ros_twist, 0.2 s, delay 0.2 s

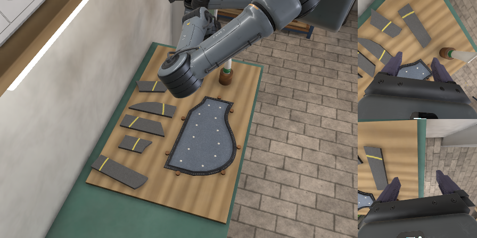R 503 -92 136, 4 3 -100, 40 -92 -2, 94. L 329 135 187, 25 -20 -95, -60 -80 1, 76. Base. Camera -109 1064 1111, 31 -55 -78, -86 -51 3

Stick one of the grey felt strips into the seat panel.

right_twist: {linear: {x: 0.000, y: 0.000, z: 0.000}, angular: {x: 0.00, y: 0.00, z: 0.00}}
right_gripper: {position: 0.094}
left_twist: {linear: {x: 0.108, y: 0.171, z: -0.129}, angular: {x: 0.02, y: -0.02, z: 1.01}}
left_gripper: {position: 0.076}
cmd_vel: {linear: {x: 0.000, y: 0.000}, angular: {z: 0.00}}
